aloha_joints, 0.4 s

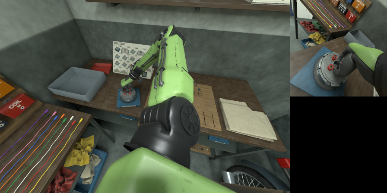R joints -52 104 86 24 78, 418 -479 89, 0 0 -100, 84 54 1, 20, tips 15 22 124, 15 71 125, 7 45 63, -10 42 56. Torso joints 776. Base. Head -66 52. Camera 81 -69 674, 25 -56 -79, -91 -41 0
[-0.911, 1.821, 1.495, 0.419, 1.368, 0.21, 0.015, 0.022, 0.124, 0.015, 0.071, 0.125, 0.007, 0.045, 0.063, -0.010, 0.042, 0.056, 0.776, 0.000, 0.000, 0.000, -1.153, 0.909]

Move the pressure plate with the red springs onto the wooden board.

[-0.912, 1.821, 1.492, 0.420, 1.367, 0.05, 0.016, 0.036, 0.121, 0.017, 0.058, 0.122, 0.007, 0.045, 0.063, -0.010, 0.042, 0.056, 0.786, 0.000, 0.000, 0.000, -1.152, 0.909]
